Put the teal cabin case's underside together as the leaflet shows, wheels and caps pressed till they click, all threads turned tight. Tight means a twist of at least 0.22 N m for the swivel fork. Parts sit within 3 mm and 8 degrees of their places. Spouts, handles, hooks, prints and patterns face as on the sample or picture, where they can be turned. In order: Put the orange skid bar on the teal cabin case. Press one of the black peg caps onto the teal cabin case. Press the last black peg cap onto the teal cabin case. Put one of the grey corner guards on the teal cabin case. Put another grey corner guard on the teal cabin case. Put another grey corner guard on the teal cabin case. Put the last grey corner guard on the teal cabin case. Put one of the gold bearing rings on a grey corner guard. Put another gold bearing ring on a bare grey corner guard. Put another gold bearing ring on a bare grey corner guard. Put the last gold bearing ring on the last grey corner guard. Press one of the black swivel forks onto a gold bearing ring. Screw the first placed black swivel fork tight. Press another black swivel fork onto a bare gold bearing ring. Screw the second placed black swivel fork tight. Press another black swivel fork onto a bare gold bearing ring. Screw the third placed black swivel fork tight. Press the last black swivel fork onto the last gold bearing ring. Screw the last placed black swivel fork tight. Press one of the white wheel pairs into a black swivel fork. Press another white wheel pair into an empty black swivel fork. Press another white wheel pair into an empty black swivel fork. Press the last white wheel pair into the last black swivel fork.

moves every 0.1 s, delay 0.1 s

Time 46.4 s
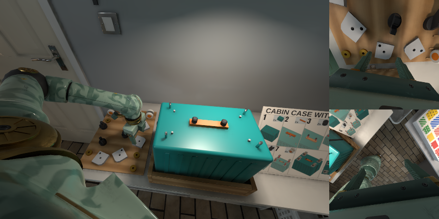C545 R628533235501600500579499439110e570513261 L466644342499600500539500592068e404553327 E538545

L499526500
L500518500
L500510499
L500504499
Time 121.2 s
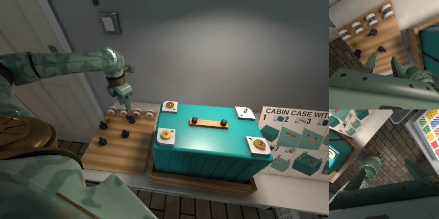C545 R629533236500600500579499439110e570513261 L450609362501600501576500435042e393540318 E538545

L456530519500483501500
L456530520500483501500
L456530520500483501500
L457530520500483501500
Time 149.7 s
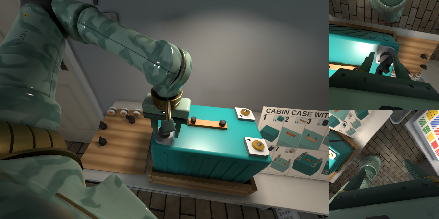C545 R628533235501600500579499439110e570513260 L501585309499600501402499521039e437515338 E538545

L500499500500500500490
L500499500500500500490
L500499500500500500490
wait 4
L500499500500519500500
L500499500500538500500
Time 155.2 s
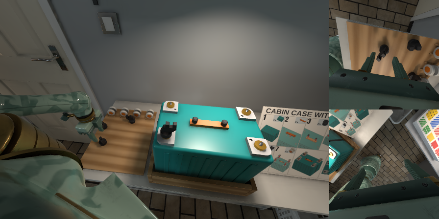C545 R628533235501600500579499439110e570513260 L418637341499600500516501599048e378547293 E538545

hold
hold
hold
L501500500
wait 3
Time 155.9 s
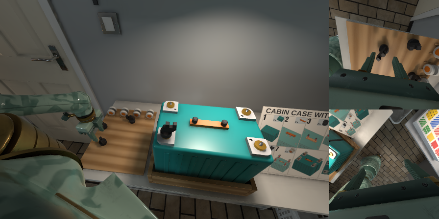C545 R628533235501600499579499439110e570513260 L419637341499600500516501599048e378547293 E538545

L500504499
L500511500e503496509
L500520500e507492519
L500526500e510491526
L500528500e513493527
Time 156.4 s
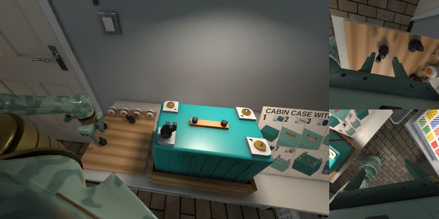C545 R629533236501600500579499439110e570514261 L419643341499600500516501599048e381545300 E538545

L500526499e513497524
L500518499e509498517
L500510499
hold
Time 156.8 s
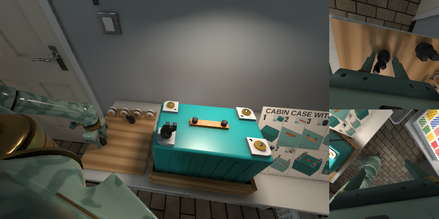C545 R629533236501600499579499439110e570513261 L419653341499600499517501599048e385544307 E538545

L500500500
hold
L500500500500500500460
L500500500500500500460
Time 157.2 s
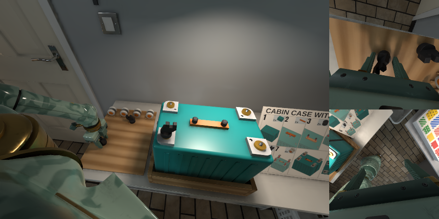C545 R628533236501600500579499439110e570513261 L419653341499600500517501599039e385544308 E538545

L500500499500500500461
L499499499
hold
hold
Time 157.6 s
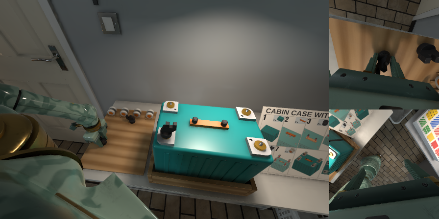C545 R628533236501600500579499439110e570513261 L419653341499600500517501599034e385544308 E538545

hold
L500492500
Re500500499 L502482500500499500500e495494492
L509469500500495500500e492492487
L517459499500492500500
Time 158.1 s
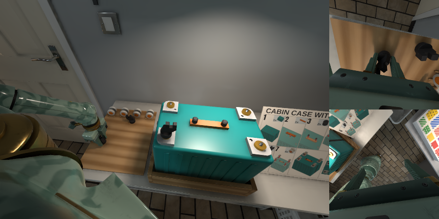C545 R628533235501600500579499439110e570513260 L419648341499600500515501599034e383541304 E538545

L528455501500490500500
L536457500499489500500
L541458501499488500500
L543459501500488500500
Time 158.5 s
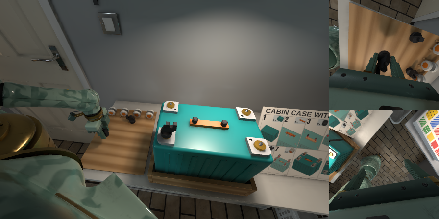C545 R629533236501600499579499439110e570514261 L431631342499600500500500600034e383540303 E538545

L543459500500488500500
L543459500500489500500
L543459500499489500500
L543460500499488500500
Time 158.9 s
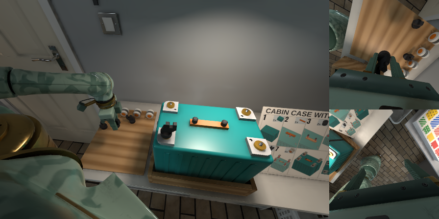C545 R629533236501600499579499439110e570514261 L449614342498600501483499599034e388540312 E538545

L543460501500488500500
L544461501500489500500
L544462500500490500500
L545462500500490500500e538490532
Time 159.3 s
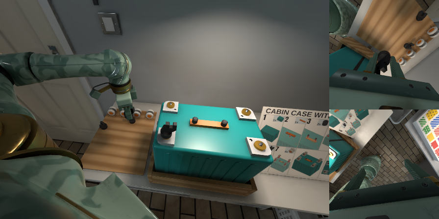C545 R629533236501600499579499439110e570514261 L467597343498600500467499595034e400540325 E538545

L545462500500489499500e541485529
L545462501500489499500e540481525
L545464500500490500500e542477522
L545465500500491500500
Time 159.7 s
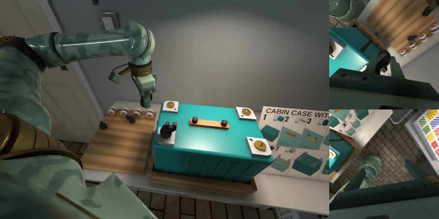C545 R628533235501600499579499439110e570513260 L484583343499600500455499589034e412534333 E538545

L542468500500491500500
L537473500500491499500
L525484499500492499500
L514494499500494499500
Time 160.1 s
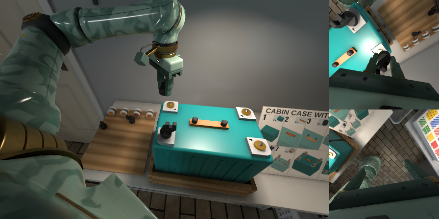C545 R628533235501600499579499439110e570513261 L503569343499600500442499582034e432523340 E538545

L505499500
L501500500500499500500
hold
hold
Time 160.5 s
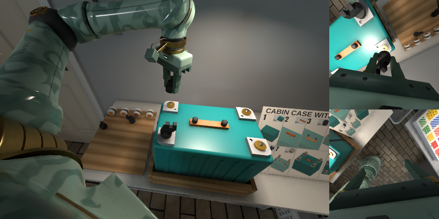C545 R628533236501600499579499439110e570513260 L505569343499600500439499579034e434523340 E538545

hold
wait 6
L499506500
L500515500501500500500
L501526500502501500500
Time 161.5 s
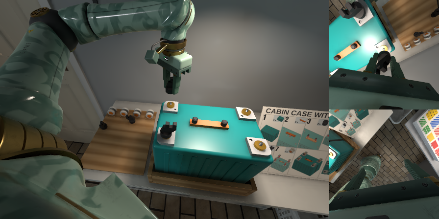C545 R628533236501600500579499439110e570513261 L505572343499600501439499579034e434524340 E538545

L502532500
L501528500
L500519499
L500511499
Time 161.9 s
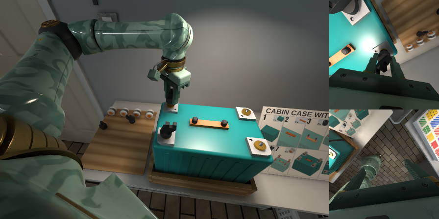C545 R628533235500600499579499439110e570513260 L506583343499600502440498580034e434530341 E538545

L500507499
L500503500
hold
hold
L500500499500523500500
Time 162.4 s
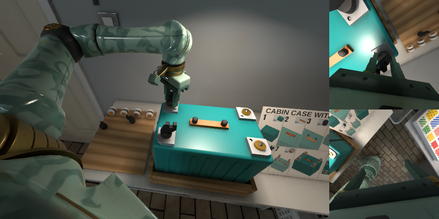C545 R628533236501600500579499439110e570513261 L506585343499600502440497580034e434531341 E538545

L500500499500545500500
L500499499500556500500
L500499499500554500535
L500499499500535500500
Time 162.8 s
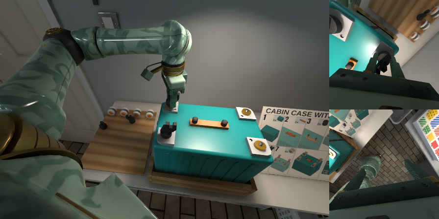C545 R628533235500600499579499439110e570513261 L506585343500600502496498600034e433535341 E538545

L500499499500514500500
hold
L500498499
L502493497
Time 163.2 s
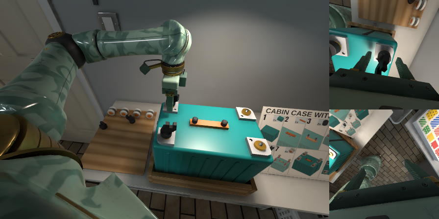C545 R628533236501600500579499439110e570513261 L506585343500600502517498598069e433536341 E538545

L504486493499499501500
L509485487498497501500
L513488483499495501500
L512493479500494500500
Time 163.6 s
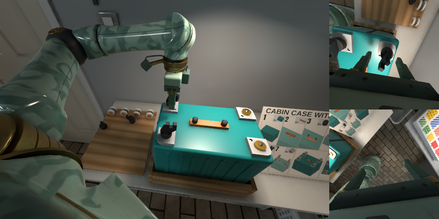C545 R628533236501600499579499439110e570513261 L509580339499600500514500599069e438532342 E538545

L508497476500493500500
L501499475500493500500
L493499477500493500500
L485500482499494500500
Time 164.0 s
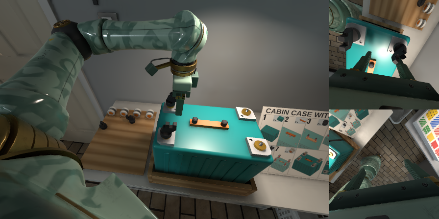C545 R628533235500600499579499439110e570513260 L511579330499600501505499600069e440529342 E538545

L479500488499494500500
L477500498500493500500
L478499508500493500500
L483499517500493500500
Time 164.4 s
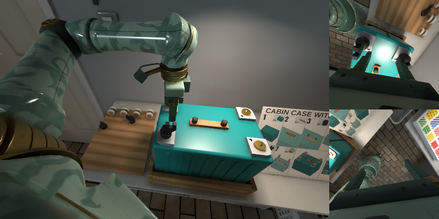C545 R628533236500600500579499439110e570513261 L503579327499600501495499600069e431529340 E538545

L490499522500493500500
L500500524500493500500
L509500524500494500500
L517500520500494501500
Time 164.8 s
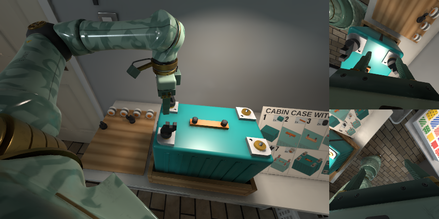C545 R628533236501600500579499439110e570513261 L500579336500600500486500599069e429530340 E538545

L523500513500493500500
L526500503501493500500
L527499495501493500500
L523499487501494500500
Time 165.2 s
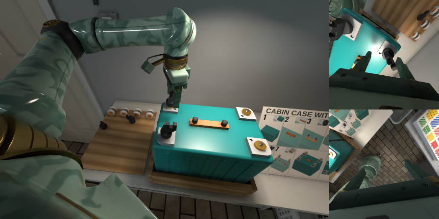C545 R628533235501600499579499439110e570513260 L510579340499600500476499597069e440528342 E538545

L516499480500494499500
L507499476500494499500
L498499475500494499500
L489499479500493500500
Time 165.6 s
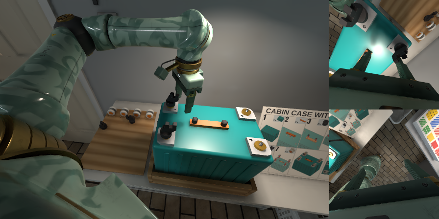C545 R628533235501600499579499439110e570513260 L515579333499600501468499595069e444526342 E538545

L483499485499493500500
L478500493499493500500
L477500502500494500500
L479500512500493500500
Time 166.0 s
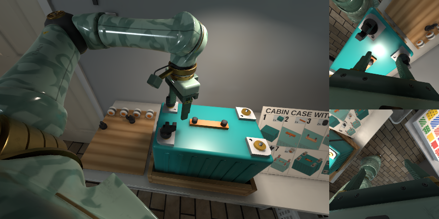C545 R628533236500600499579499439110e570513260 L509579327500600500459499591069e438525341 E538545

L485499519500493500500
L493499524500493501500
L502499526500494501500
L511500523500494500500
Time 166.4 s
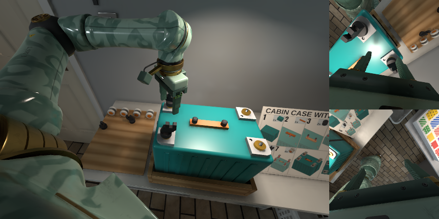C545 R628533236501600500579499439110e570513261 L503578335499600500450499586069e432526340 E538545

L519500519501493500500
L524500511501493500500
L527500502500493500500
L525500492500494500500
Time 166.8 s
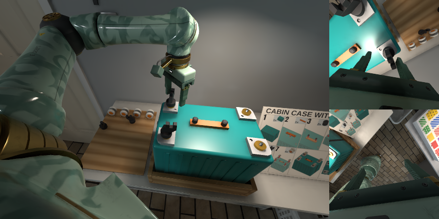C545 R628533235501600499579499439110e570513260 L511579342499600500441499581069e441525342 E538545

L520499485500494500500
L512499479501494499500
L505499476500493499500
L495499477500493499500
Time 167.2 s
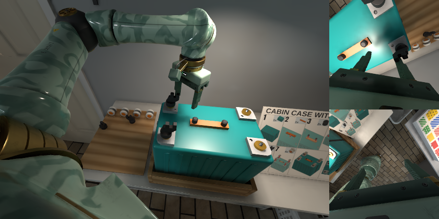C545 R628533235501600499579499439110e570513260 L518579336499600501434499575069e447523342 E538545

L487499481500493500500
L480500488500494500500
L477499496500494500500
L477500506499493500500
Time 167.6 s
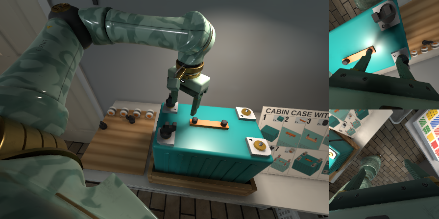C545 R628533236500600499579499439110e570513261 L513579329500600501427499569069e440522341 E538545

L480500515499493500500
L486500522500493501500
L494499526500494501500
L505499526500494500500
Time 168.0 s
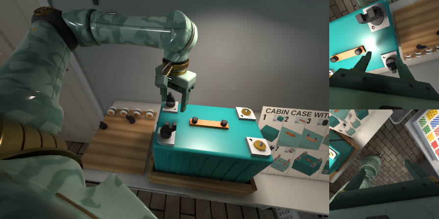C545 R628533236500600500579499439110e570513261 L506579335499600500422499562069e434523340 E538545

L513500523501493500500
L517500517501493500500
L518500511500494500500
L514499504500496500500
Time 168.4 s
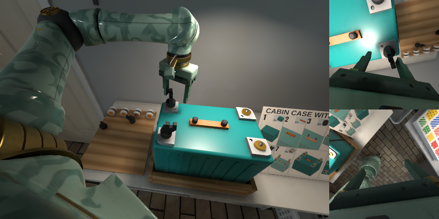C545 R628533236501600500579499439110e570513261 L510579344499600500416499554069e439523341 E538545

L508500500
L491505496
L476511493
L474515494
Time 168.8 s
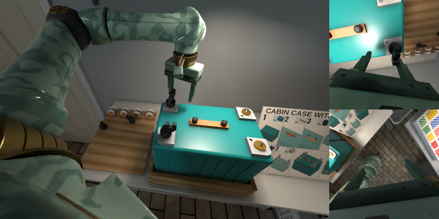C545 R628533236500600500579499439110e570513261 L511580344499600500414499551069e437524341 E538545

L483515496
L493510498
L498504498
hold
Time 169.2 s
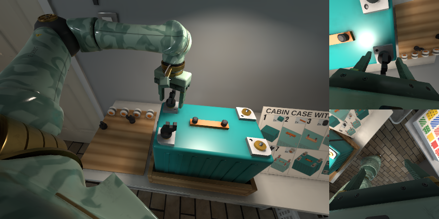C545 R628533235500600500579499439110e570513260 L505585343499600500414499551069e433527340 E538545

hold
L500499500500500500460
L500499500500500500460
L500499500500500500460
